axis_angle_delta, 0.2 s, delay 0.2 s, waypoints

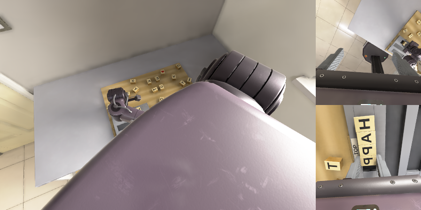R 421 -163 41, 0 0 -100, -89 46 0, 33. L 545 193 542, 0 0 -100, 0 -100 0, 110. Base. Head -50 64. Camera 96 -47 759, 28 -34 -90, -77 -64 0

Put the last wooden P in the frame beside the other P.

right position: 0.0 0.0 -0.1; rotation: -0.88 0.07 -0.47 0.1; gripper: 4.6
left position: 0.0 0.0 0.0; rotation: 0.39 -0.84 0.38 0.1
base: 0.0 0.0 0.1
head: 0.1 0.0
